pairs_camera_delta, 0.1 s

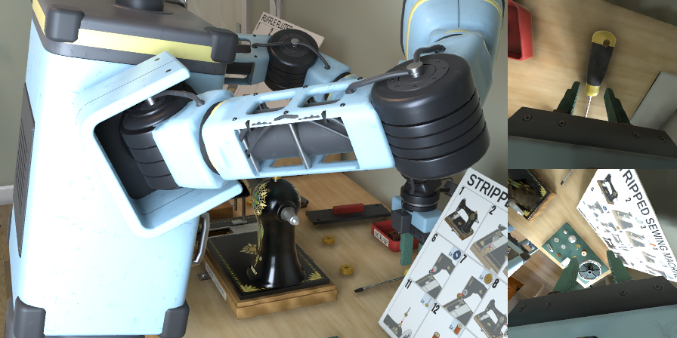R 250 -26 1044, 0 94 35, 99 4 -11, 50. L 297 178 1401, 0 93 36, 36 33 -87, 44. Base. Camera 696, 0 -94 -35

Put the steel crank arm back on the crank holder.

R: position x=+0 y=+0 z=+0 | L: position x=-1 y=-40 z=-15 rotation rx=+0.0 ry=+6.1 rz=+2.3 | base forward=+0 left=+0 turn_left=+0.0
